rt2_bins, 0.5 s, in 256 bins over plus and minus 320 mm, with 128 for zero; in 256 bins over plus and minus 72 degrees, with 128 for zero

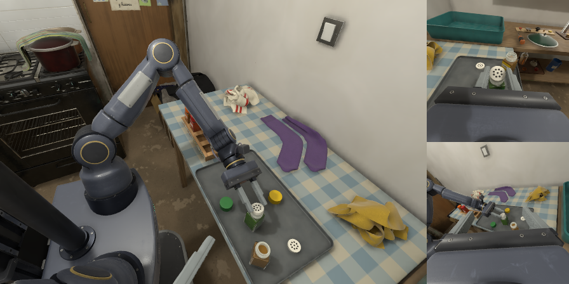R 319 -265 1166, 71 64 -28, 60 -77 -24, 110. L 472 -83 935, 12 -93 -35, -99 -13 0, 36. Base. Camera 264 -300 1453, 23 67 -70, 95 -32 1

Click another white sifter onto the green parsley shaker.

0 128 128 128 128 128 128 0 128 126 126 155 131 129 195 128 128 128
